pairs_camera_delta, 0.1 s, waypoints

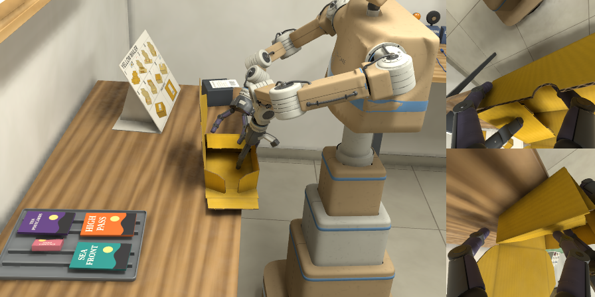R 12 -48 2078, -47 88 -8, 71 32 -63, 112, tips 0 -63 146, 0 66 146. L 84 24 2045, -21 66 72, -50 56 -66, 104, tips 0 62 145, 0 -58 146. Base. Camera 1048, 3 -87 -49

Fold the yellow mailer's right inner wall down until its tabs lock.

R: position x=-1 y=+1 z=+0 rotation rx=+0.1 ry=-0.5 rz=+0.1 grip=+1 thumb thumb_x=+0 thumb_y=+0 thumb_z=+0 index index_x=+0 index_y=+1 index_z=+0 | L: position x=+3 y=+7 z=+3 rotation rx=+1.8 ry=+0.8 rz=-1.5 grip=-15 thumb thumb_x=+0 thumb_y=-3 thumb_z=+1 index index_x=+0 index_y=+1 index_z=+0 | base forward=+0 left=+0 turn_left=+0.0
